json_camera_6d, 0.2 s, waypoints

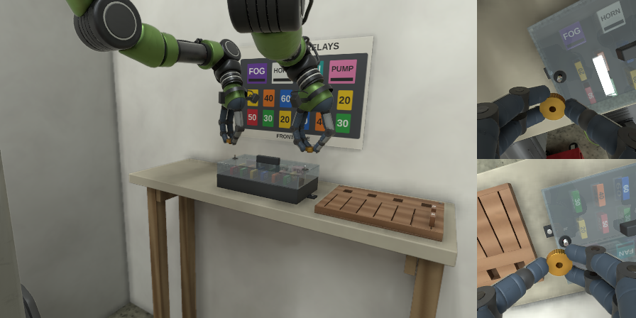R 182 -33 777, -1 97 25, -73 -18 66, 14, tips 0 -15 144, 12 17 146, -12 15 146. L -19 -59 897, -4 95 30, 45 29 -85, 13, tips 0 14 143, 12 -15 146, -12 -17 146. Base. Camera 1118, 1 -98 -22
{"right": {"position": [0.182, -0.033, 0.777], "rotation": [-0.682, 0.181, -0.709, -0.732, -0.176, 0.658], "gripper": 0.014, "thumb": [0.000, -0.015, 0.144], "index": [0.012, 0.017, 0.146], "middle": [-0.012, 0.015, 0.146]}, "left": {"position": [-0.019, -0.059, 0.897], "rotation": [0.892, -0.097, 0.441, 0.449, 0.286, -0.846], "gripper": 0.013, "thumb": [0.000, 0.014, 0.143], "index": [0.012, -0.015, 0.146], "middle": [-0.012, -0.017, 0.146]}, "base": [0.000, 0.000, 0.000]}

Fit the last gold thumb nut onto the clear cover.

{"right": {"position": [0.178, -0.028, 0.789], "rotation": [-0.686, 0.176, -0.706, -0.728, -0.185, 0.660], "gripper": 0.001, "thumb": [0.000, 0.000, 0.138], "index": [0.012, 0.004, 0.142], "middle": [-0.012, -0.001, 0.140]}, "left": {"position": [-0.014, -0.054, 0.898], "rotation": [0.907, -0.085, 0.413, 0.419, 0.292, -0.860], "gripper": 0.000, "thumb": [0.000, -0.003, 0.135], "index": [0.012, -0.001, 0.140], "middle": [-0.012, 0.000, 0.140]}, "base": [0.000, 0.000, 0.000]}
